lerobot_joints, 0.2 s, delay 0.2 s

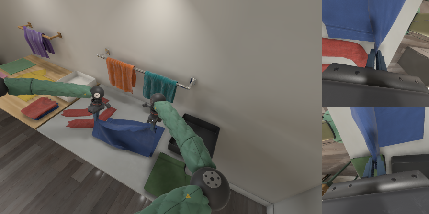R joints 95 38 -103 88 -77 88 -45, 841 -198 242, -20 0 -98, 98 6 -20, 10. L joints 86 42 -100 92 -80 89 -39, 774 226 146, -33 0 -95, -95 -3 33, 6. Torso joints 734. Base. Camera 312 -444 1011, 66 26 -70, 44 -89 9
{"right_j1.pos": 95.0, "right_j2.pos": 38.1, "right_j3.pos": -102.6, "right_j4.pos": 88.0, "right_j5.pos": -77.5, "right_j6.pos": 87.6, "right_j7.pos": -44.9, "right_grip.pos": 9, "left_j1.pos": 85.7, "left_j2.pos": 42.2, "left_j3.pos": -100.1, "left_j4.pos": 92.4, "left_j5.pos": -79.8, "left_j6.pos": 89.2, "left_j7.pos": -39.2, "left_grip.pos": 6, "t1.pos": 733.5, "forward.pos": 0.0, "left.pos": 0.0, "turn_left.pos": 0.0}

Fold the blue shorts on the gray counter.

{"right_j1.pos": 92.4, "right_j2.pos": 32.6, "right_j3.pos": -103.5, "right_j4.pos": 76.6, "right_j5.pos": -76.2, "right_j6.pos": 88.2, "right_j7.pos": -51.5, "right_grip.pos": 5, "left_j1.pos": 84.2, "left_j2.pos": 38.5, "left_j3.pos": -100.1, "left_j4.pos": 84.1, "left_j5.pos": -77.1, "left_j6.pos": 92.2, "left_j7.pos": -43.3, "left_grip.pos": 6, "t1.pos": 734.3, "forward.pos": 0.0, "left.pos": 0.0, "turn_left.pos": 0.0}
